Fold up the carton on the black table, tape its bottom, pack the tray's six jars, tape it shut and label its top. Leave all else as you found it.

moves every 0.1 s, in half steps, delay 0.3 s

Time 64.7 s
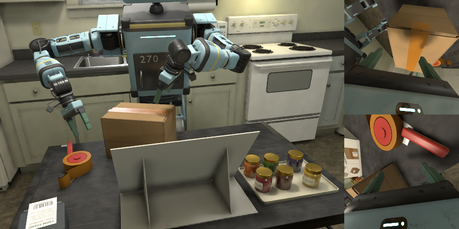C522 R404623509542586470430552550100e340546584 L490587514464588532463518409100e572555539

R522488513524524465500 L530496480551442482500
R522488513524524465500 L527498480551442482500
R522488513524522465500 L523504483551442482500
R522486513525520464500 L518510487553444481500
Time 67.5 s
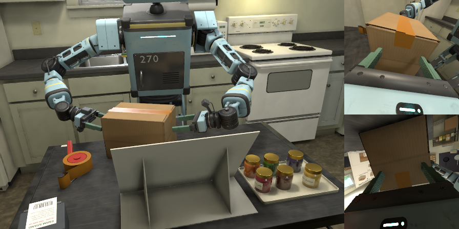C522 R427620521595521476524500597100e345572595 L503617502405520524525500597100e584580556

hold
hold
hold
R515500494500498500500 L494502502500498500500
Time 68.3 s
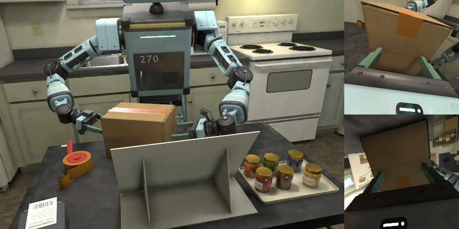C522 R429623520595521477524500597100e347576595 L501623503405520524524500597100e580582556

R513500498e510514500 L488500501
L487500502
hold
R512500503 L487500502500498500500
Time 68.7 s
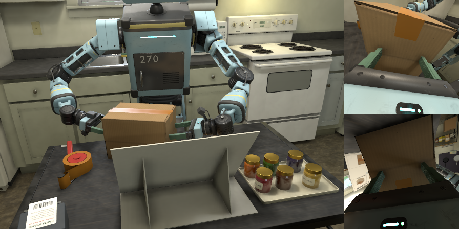C522 R433623517595521478523500597100e351581594 L499623504405520522523500597100e582583557

L487500502
hold
R511496502 L487496502498498501500
R511474504491498502500 L487474502491498502500
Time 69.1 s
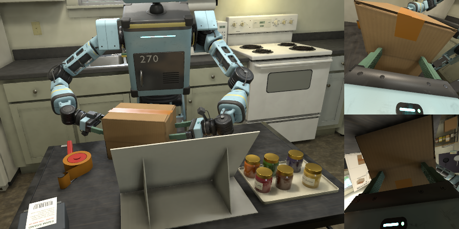C522 R433623517595521477523500597100e351582595 L499623504405521522523500597100e581583557

R511452504481498504500 L488452501481500504500
R512452506468498507500 L490452503469500508500
R512464509460498510500 L491464504460500512500
R512472509456498510500 L491470504455500513500
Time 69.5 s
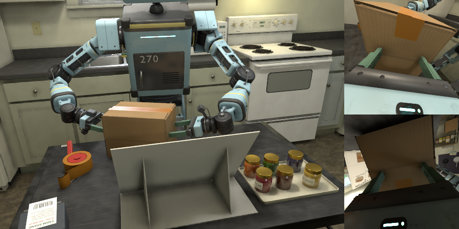C522 R433619517595521476523505597100e350580595 L499619504405521521523505597100e583582557

R512476509456498510500 L490472503455500513500
R512480509456496510500 L488478504455500513500
R512484509456496510500 L488484504455500513500
R513490510456496510500 L491488504455500513500
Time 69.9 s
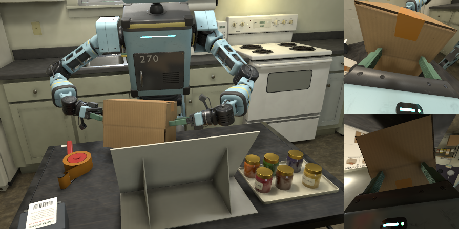C522 R434612518593520469523535591100e348578600 L499612504403520516523535591100e588581560

R513494510455498513500 L491490504455500513500
R513498508455498513500 L490494503456500515500
R512502506455496513500 L490496503456500515500
R510504507456496515500e521528519 L488498501456500515500
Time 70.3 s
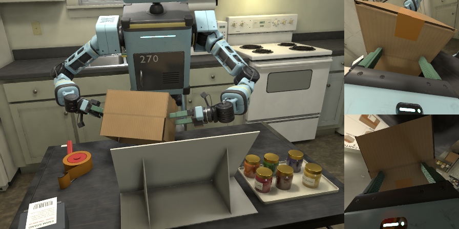C522 R434609520591515462520565574100e350581607 L500610505402517511519565574100e590584564

R510504507456498515500e524528519 L487498502456500515500
R512506506456498515500e530530520 L488498504455500516500
R512506506455498516500 L490498503455502516500
R512506506457496516500 L488500501457502516500
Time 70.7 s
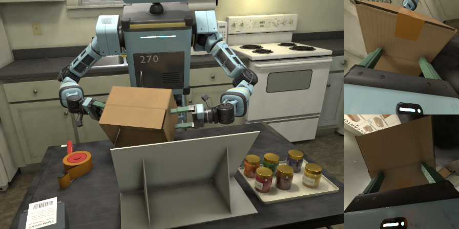C522 R434609520590510457514587548101e355588614 L500610505401512507514587548100e590588568

R511508504457498516500 L487500502457502516500
R510508503456496518500 L487498502456502518500
R510508503456494518500 L487498502456506518500
R510508500459490518500 L487498502457510516500
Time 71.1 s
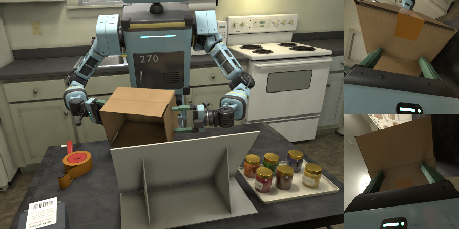C522 R435609521589502454506598516100e363596619 L500611505400505506506598517100e587592570

R510508500459488518500 L486496501458514514500
R510508500460490520500 L486496501458514514500
R510508500461490521500 L487498502458514514500
R509506498461490524500 L486498505457514512500
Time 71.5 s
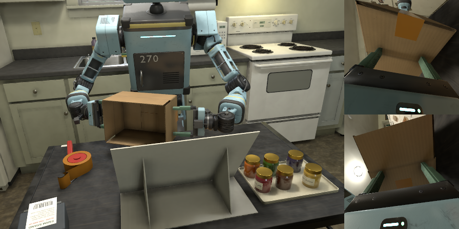C522 R435610522591495458497599483100e371602621 L500612505401499511497599483100e582596570

R509508498461490524500e497502480 L487496502457514512500
R510508497461492524500e496502481 L486498501457514512500
R509508496461494524500 L486498501457514509500
R506508495461494524500 L488498504456514508500
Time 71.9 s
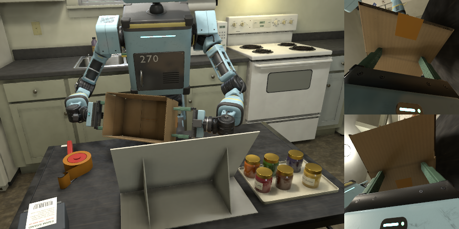C522 R435611522594495467488588453100e374605617 L499612504402499520489588453100e576595565

R506510495460496527500 L487500502454514509500
R506512495460496527500 L488506504454514509500
R506514495462496526500 L488508504456512508500
R505520494463498527500 L488512504455512506500
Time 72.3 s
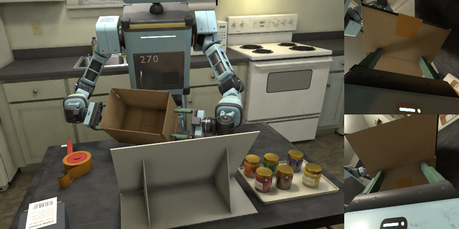C522 R436612522597500474481567428101e374606613 L499613503404504528481567428101e571593560

R505524494461500529500 L488518504455512506500
R505526494461502529500 L488520504454510504500
R505528494463504527500 L488524504455510503500
R505528494463504527500 L488526504455508503500
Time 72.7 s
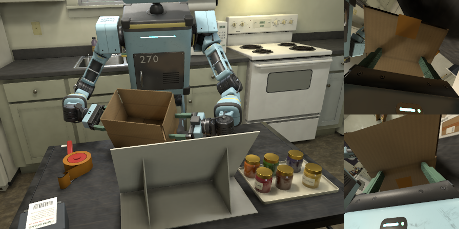C522 R435616522597510477475539411101e375606612 L499616502406512531475539411101e569592558

R505530494466504525500 L488528504460508502500
R505528494479504515500 L489528506475506503500
R505526494 L488526507
R506526495 L489524508
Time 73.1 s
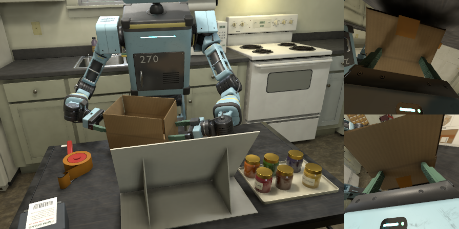C522 R435621522594520473472507404101e376607613 L499622501407521529472507404101e569592558

R506522495 L489522508500506500500
R506516495 L489516508
R505514496
L489508508
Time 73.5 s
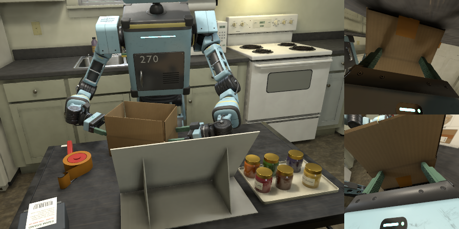C522 R435627521593522472471500404101e377607613 L499627501406522528472500404101e567592558

hold
hold
R490504503 L504504502
R473496507 L520496497
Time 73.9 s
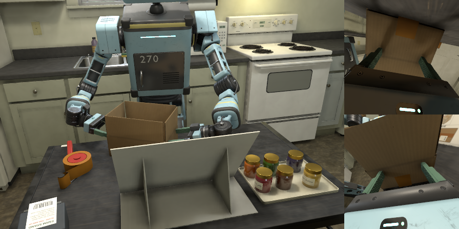C522 R435628521593522472471501404100e378608613 L499628501406522528471499404100e565592557

R463454510 L530454490
R462414513 L536416488
R465394513e451462514 L546406488502496493500
R467388512e452460508 L558416487507490485500
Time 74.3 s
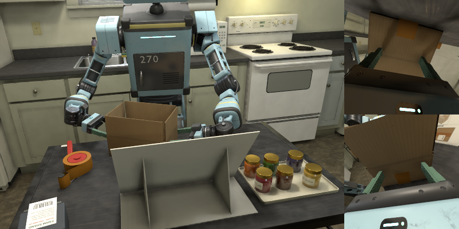C522 R431627522593523471470501405100e377607615 L502627500407522529470500405100e566592556

R468386511e455462503 L580436483514480472500
R474392509499498498460e459464495 L600456481519472461500
R501408502500492500500 L610468481519468459500
R534422492501484502500 L613464478519464459500
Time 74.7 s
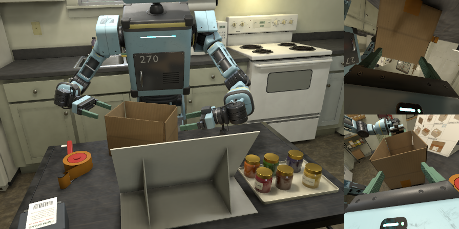C522 R423603525593523470469500405100e367600618 L513608498408529525475506403100e578587558

R570444483500476503500 L612470480519460461500
R595462480500472507500 L611470478515458464476
R600472484502472516500 L606480479513460468500
R594478490504472522500e523494379 L599492479510462470500
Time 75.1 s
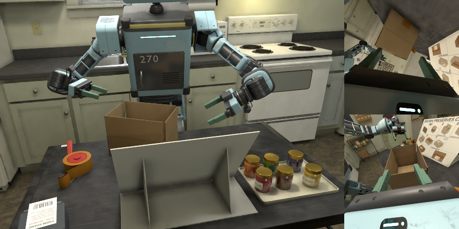C522 R426584525595524478477500403060e359593611 L537600493417554508506524403100e597576563

R578492492505476536500e541500378 L601504478510460470500
R554506490505484554500e537478378 L605512477509458471500
R511514482508500564500e514450401 L611520478507454472500
R449522468507522567500 L617520476504450472500
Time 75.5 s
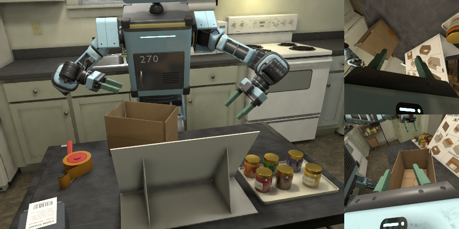C522 R448578522593538500499501400060e359590586 L560597489432573491541527413076e608566569

R401522461504538559500 L619520477501448474500
R383514462503546545500 L619522477499448476500
R379506467503550530500 L619520477497450475500
R385500476501552519500 L614518476495450476500
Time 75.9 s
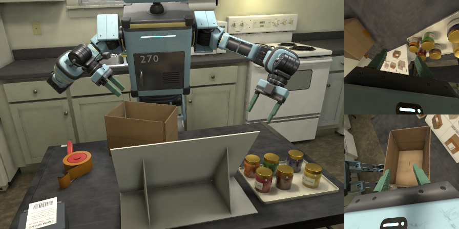C522 R445582517565576498492504400060e363581566 L585601484455586475574519435076e614560574

R408498483500542510500 L591514482497460482500
R448500491499524506500 L551508492497478490500
R479502495500510503500 L521504495498490494500
R494500499
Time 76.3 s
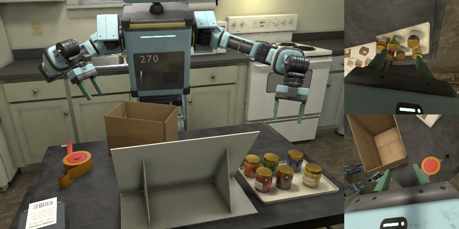C522 R419584510543588479455501411060e351569573 L611605480483591461594504467076e617558578

L500500500500500500500
L498500501
hold
hold
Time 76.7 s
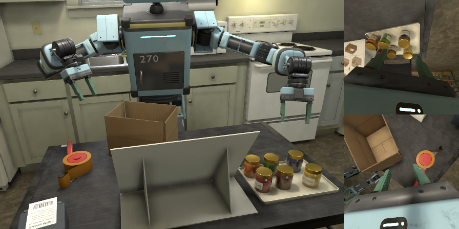C522 R415584509540588476448500414060e348566577 L616605479489591459597500474076e617558578

hold
B499503492
B499510478
B498518462
B498524449
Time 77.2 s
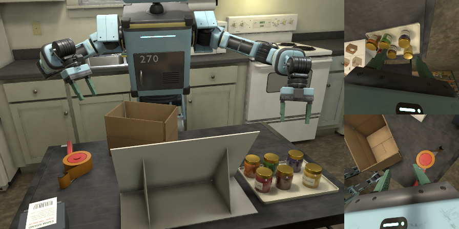C522 R415584509540588476448500414060e348566577 L615605479489591459597500474076e617558578

B498529439
B498531434
B498531433
B498529438
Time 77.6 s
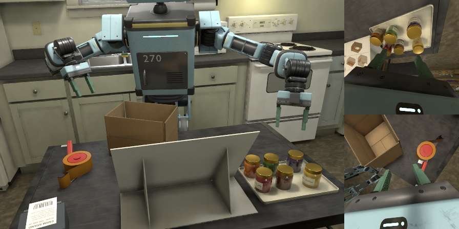C522 R409584520537588471438500421060e350566593 L604605464484591461592500462076e618558565

B499525446
B499519460
B499511474
hold
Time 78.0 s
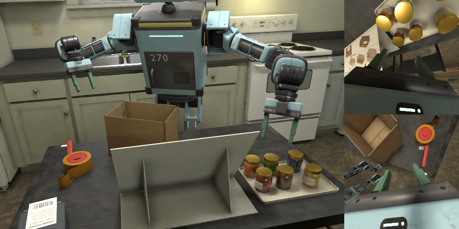C522 R404583538530588464424500435060e361566621 L584605444476591465583500444076e618558540

hold
hold
hold
hold
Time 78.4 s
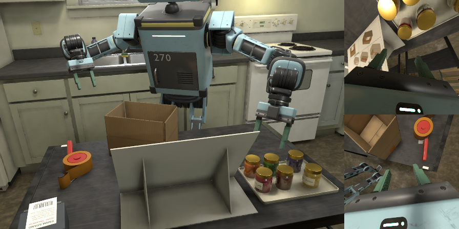C522 R403584543528588462420500440060e367566632 L577605439474591467579500439076e616558530

hold
hold
L500506500
L500538497
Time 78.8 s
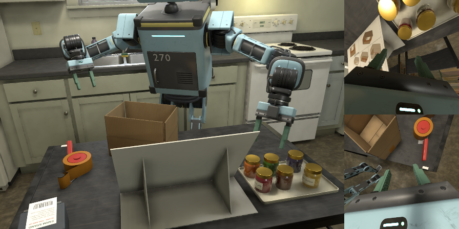C522 R403584543528588462420500440060e366566632 L577605439474591467580500439076e616558530

L501572494
L501588494
L501586494500502500500
L501578494
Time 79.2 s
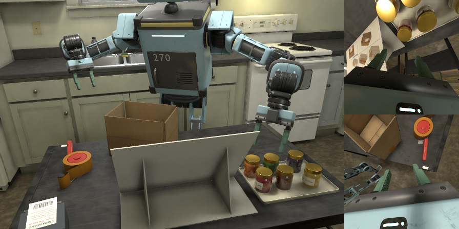C522 R403584543528588462420500440060e366566632 L577611439474591467579500439076e615559530

L499568496
L499556498
L500544500
L500524500
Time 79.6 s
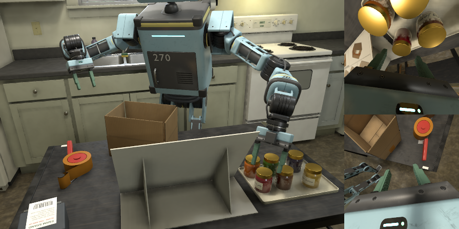C522 R403584543528588462420500440060e366566632 L577629437474591467579500439076e610566529

L501508502
L500500500
hold
hold
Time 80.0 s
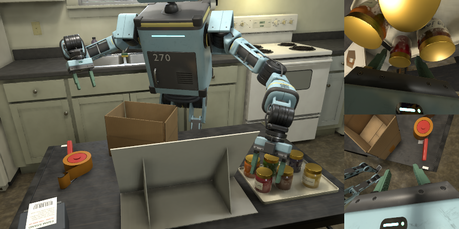C522 R403584543528588462420500440060e366566632 L577637437474591467579500439076e607570529

L500500500500500500460
L500500500500500500460
L500500500500500500460
L500500500500500500460
L500500500500500500490
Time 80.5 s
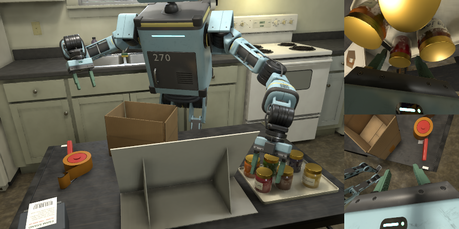C522 R403584543528588462420500440060e366566632 L577637437474591467579500439068e607570529

L500500500500500500490
L500500500500500500490
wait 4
L500446500
L498394501
L489374506
L475388516500502500500
